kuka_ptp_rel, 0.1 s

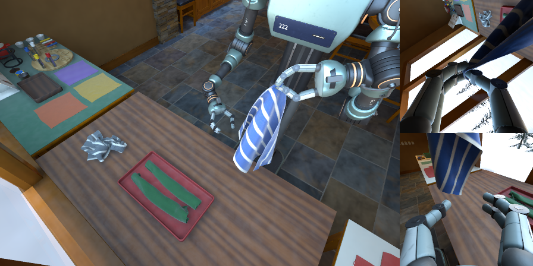R joints -17 11 91 94 -55 -11, 421 -111 991, 52 82 -26, 84 -54 0, 59, tips 0 -38 146, 12 38 147, -12 38 147. L joints 20 13 131 66 -84 -56, 497 72 1381, 46 -84 -29, 37 48 -79, 0, tips 0 3 143, 12 -4 144, -12 -5 144. Torso joints 931. Base. Camera 979 168 1724, -49 -38 -78, -61 79 0

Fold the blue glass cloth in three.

R: PTP_REL {A1 0.80, A2 0.28, A3 -0.16, A4 -0.43, A5 -1.07, A6 0.78}
R: GRIP(59.4)
L: PTP_REL {A1 0.02, A2 -0.19, A3 0.03, A4 0.63, A5 -0.50, A6 -3.99}
